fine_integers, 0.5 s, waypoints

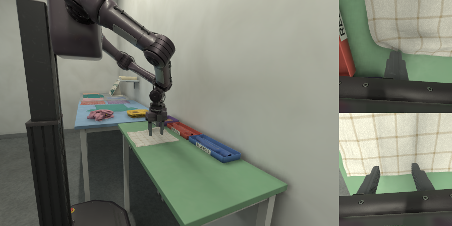R 400 -68 54, 0 0 -100, 100 4 0, 57. L 482 124 41, 0 0 -100, -100 9 0, 0. Base. Camera 74 -933 365, 41 89 -21, 91 -42 3
40036,-6817,5355,21778,22634,-48,5699,48190,12397,4085,21141,-23190,42,0,0,0,0

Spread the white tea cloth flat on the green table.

40384,-6816,5224,22164,22297,-70,5699,48416,12299,3660,21258,-23163,-2,2,-3,-4,1
